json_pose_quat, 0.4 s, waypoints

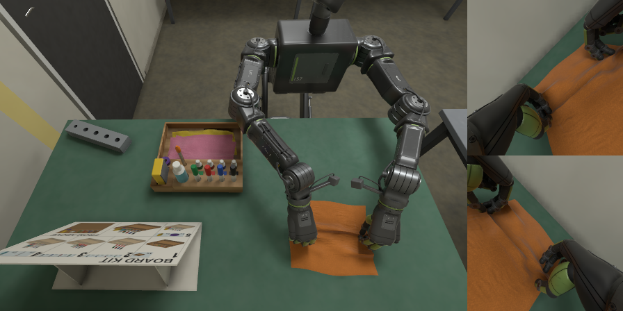R 708 -105 15, -1 0 -100, 98 21 -1, 24, tips 14 21 125, 24 67 125, 7 53 125, -10 40 66, -22 39 59. L 717 87 13, 0 -1 -100, -98 20 0, 0, tips 17 -38 120, 22 -52 123, 6 -51 121, -10 -40 62, -21 -40 56. Base. Camera 872 -294 760, -51 -2 -86, -1 100 -2
{"right": {"position": [0.708, -0.105, 0.015], "rotation": [0.001, -0.628, -0.778, 0.003], "gripper": 0.024, "thumb": [0.014, 0.021, 0.125], "index": [0.024, 0.067, 0.125], "middle": [0.007, 0.053, 0.125], "ring": [-0.010, 0.040, 0.066], "little": [-0.022, 0.039, 0.059]}, "left": {"position": [0.717, 0.087, 0.013], "rotation": [0.002, 0.631, -0.776, 0.004], "gripper": 0.000, "thumb": [0.017, -0.038, 0.120], "index": [0.022, -0.052, 0.123], "middle": [0.006, -0.051, 0.121], "ring": [-0.010, -0.040, 0.062], "little": [-0.021, -0.040, 0.056]}, "base": [0.000, 0.000, 0.000]}

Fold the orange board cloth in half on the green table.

{"right": {"position": [0.708, -0.105, 0.012], "rotation": [0.000, -0.628, -0.778, 0.003], "gripper": 0.008, "thumb": [0.016, 0.036, 0.122], "index": [0.023, 0.062, 0.124], "middle": [0.006, 0.046, 0.122], "ring": [-0.010, 0.040, 0.065], "little": [-0.021, 0.039, 0.058]}, "left": {"position": [0.716, 0.087, 0.012], "rotation": [0.002, 0.631, -0.776, 0.003], "gripper": 0.017, "thumb": [0.015, -0.024, 0.125], "index": [0.024, -0.062, 0.125], "middle": [0.006, -0.051, 0.125], "ring": [-0.010, -0.040, 0.066], "little": [-0.021, -0.039, 0.059]}}
